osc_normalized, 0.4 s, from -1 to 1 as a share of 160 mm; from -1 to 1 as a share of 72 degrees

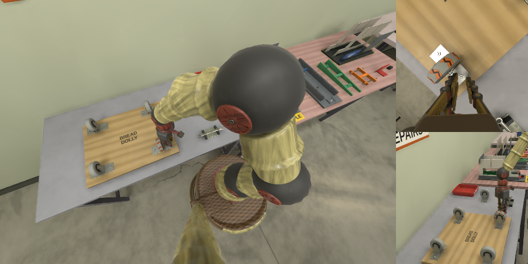R 348 253 73, 0 8 -100, 80 -59 -5, 20. Camera 33 176 800, 41 -13 -91, -29 -96 0

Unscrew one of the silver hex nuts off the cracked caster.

[0.001, 0.030, -0.100, 0.000, 0.000, 0.000, 0.69]
